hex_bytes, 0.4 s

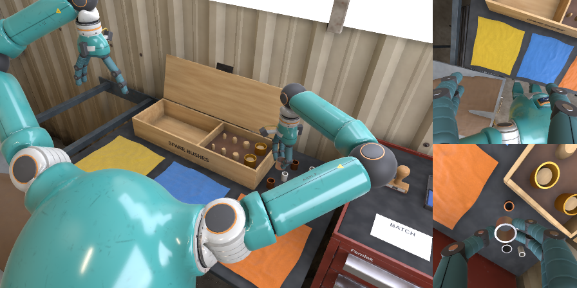R 224 658 755, 1 100 0, -15 0 99, 25, tips 0 -22 145, 12 19 146, -12 21 146. L -318 428 811, 0 100 0, 93 0 -35, 126, tips 0 75 145, 12 -74 147, -12 -74 147. Base. Camera 789, 1 62 78, 100 -2 0

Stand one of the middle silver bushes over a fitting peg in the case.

A98A6080C8077FD7DEEB9800800800800800800800800800800800800800800800000800800800800800800800800800800800800
